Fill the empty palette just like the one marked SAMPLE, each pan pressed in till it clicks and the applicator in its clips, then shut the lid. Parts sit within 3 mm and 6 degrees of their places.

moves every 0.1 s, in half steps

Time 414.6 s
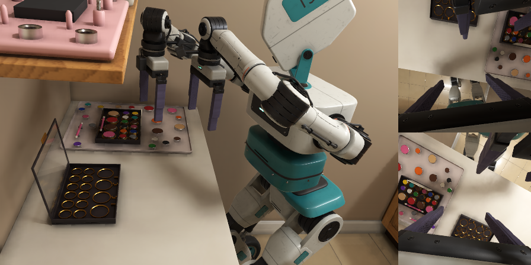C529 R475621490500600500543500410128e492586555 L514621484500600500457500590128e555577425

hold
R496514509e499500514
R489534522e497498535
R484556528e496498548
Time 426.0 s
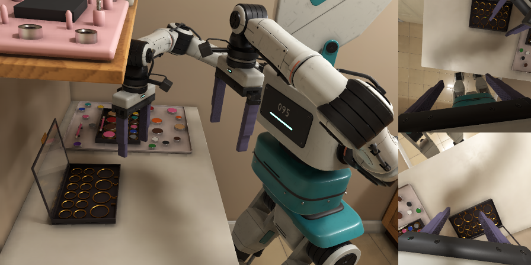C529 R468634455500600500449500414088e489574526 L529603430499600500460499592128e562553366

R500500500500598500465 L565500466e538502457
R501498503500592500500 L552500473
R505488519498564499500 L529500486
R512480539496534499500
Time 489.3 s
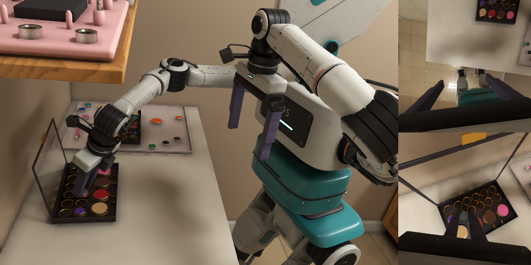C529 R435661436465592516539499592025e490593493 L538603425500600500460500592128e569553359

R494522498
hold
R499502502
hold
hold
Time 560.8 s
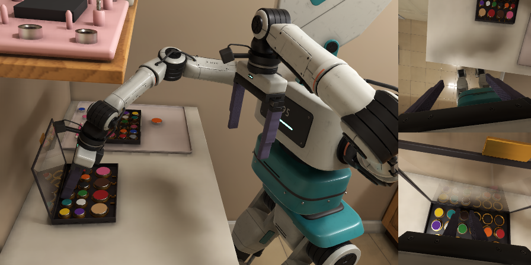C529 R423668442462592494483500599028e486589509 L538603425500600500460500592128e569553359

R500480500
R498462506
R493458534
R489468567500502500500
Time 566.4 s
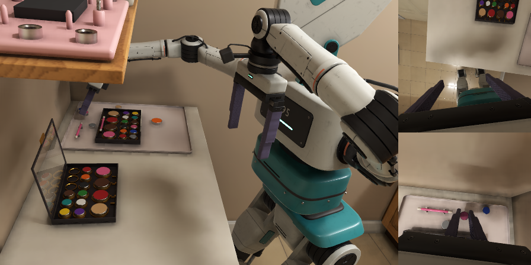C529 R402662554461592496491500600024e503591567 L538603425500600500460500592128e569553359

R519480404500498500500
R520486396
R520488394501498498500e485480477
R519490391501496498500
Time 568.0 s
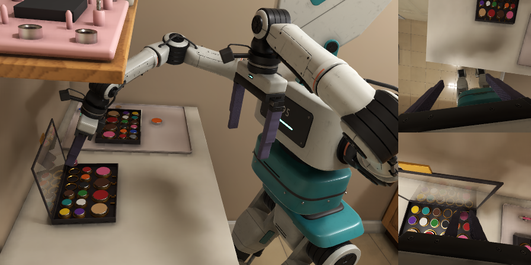C529 R419658463462592494484500599024e487583528 L538603425500600500460500592128e569553359

R514518422
R509524450497498501500
R502526479
R501522496
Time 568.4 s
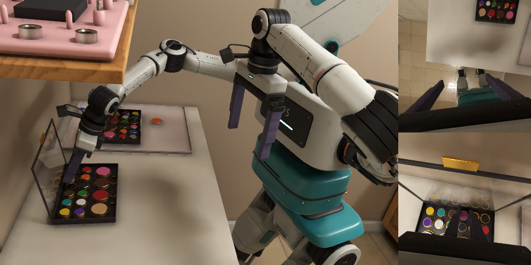C529 R421663451462592493483500598024e486586518 L538603425500600500460500592128e569553359

R499510502500500500500
hold
R500500500
hold
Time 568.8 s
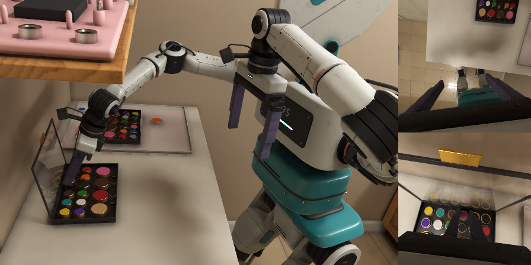C529 R421665451462592493483500598024e486587518 L538603425500600500460500592128e569553359

R500504500e500492494
R500512500e500500496
R500514500e498506495
R500514500
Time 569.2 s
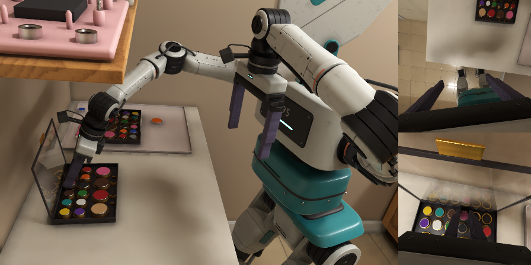C529 R421667451462592493483500599024e486587517 L538603425500600500460500592128e569553359

R498508499
R501506498
R501504498
hold
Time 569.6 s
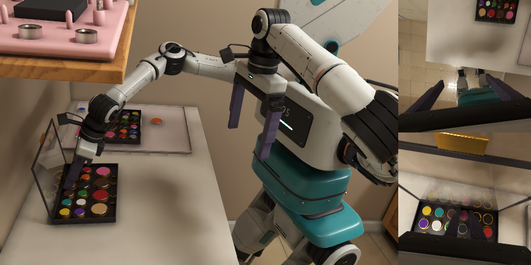C529 R421668451462592493483500598024e486587517 L538603425500600500460500592128e569553359

hold
R500500500
hold
R500500500500500500515
R500500500500500500504
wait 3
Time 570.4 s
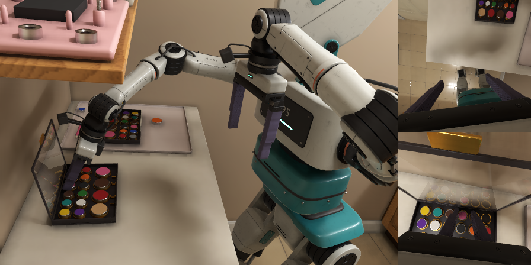C529 R421668451462592493483500599039e486587517 L538603425500600500460500592128e569553359

hold
hold
hold
R500480500
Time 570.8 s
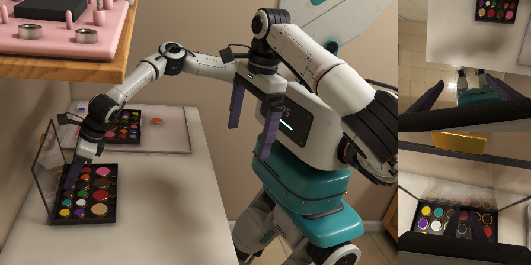C529 R421668451462592493483500598028e486587517 L538603425500600500460500592128e569553359

R498460506
R493454529499502502500
R487460559499504502500
R482468583501504503500
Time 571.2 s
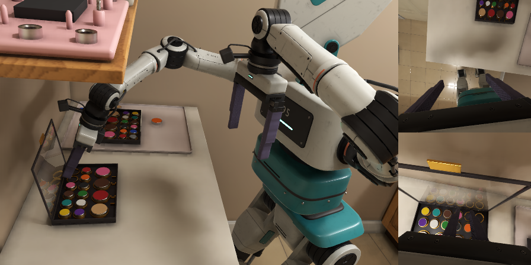C529 R420659457460592493484500599028e487583524 L538603425500600500460500592128e569553359

R478474594500504504500
R475482600500504504500
R477486603499504504500
R477488601499504504500
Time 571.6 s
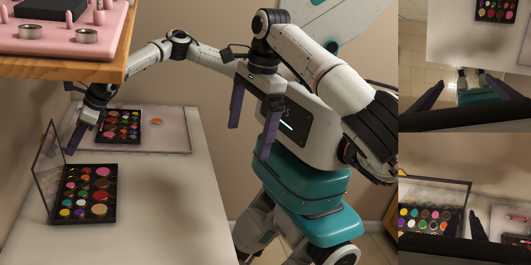C529 R415655479457590494487500599028e490582541 L538603425500600500460500592128e569553359

R475490600500504504500e524500565
R475492600500504504500e527500562
R477492601500504504500e528506560
R477494603500504504500e527512556
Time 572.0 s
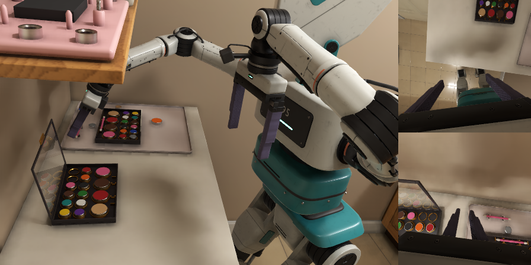C529 R410653501454589495490500599028e496583555 L538603425500600500460500592128e569553359

R475496602500504504500e528510550
R477498603500504504500
R477498601500506504500
R477500601500506504500
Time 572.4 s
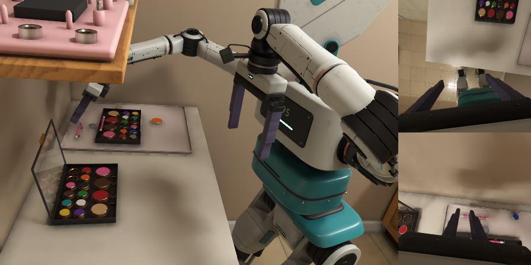C529 R405652523451587496493500600028e502586565 L538603425500600500460500592128e569553359

R475500602500504504500
R475502602500504506500
R477506603500504506500
R477508601500504504500
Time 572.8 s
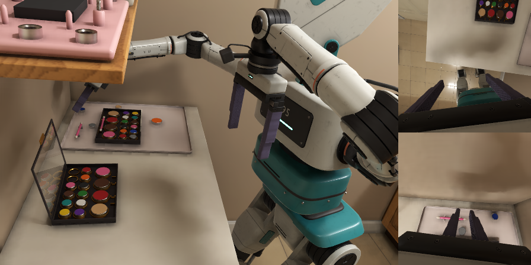C529 R400653545447585498496500600028e506589571 L538603425500600500460500592128e569553359

R477508601500504504500
R477514601500504504500e505504504
R477518596500504504500e499506497
R480522578500504504500
